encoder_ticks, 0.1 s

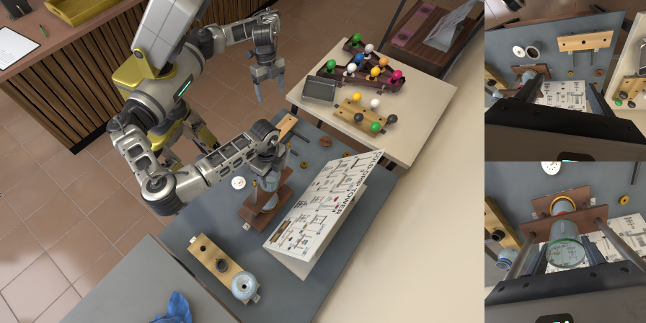R joints 106 31 -95 95 94 -90 76, 486 -120 966, 17 -4 -99, 23 97 0, 61. L joints 83 58 -54 132 94 -99 39, 359 176 1003, 29 -19 -94, 56 83 0, 83. Torso joints 332. Base. Camera 586 -487 1729, -23 43 -87, 90 44 -2
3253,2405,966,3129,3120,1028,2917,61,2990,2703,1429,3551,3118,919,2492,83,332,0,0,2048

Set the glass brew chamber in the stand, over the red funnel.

3247,2406,963,3132,3114,1033,2920,51,2990,2703,1429,3552,3118,919,2492,83,332,0,0,2048
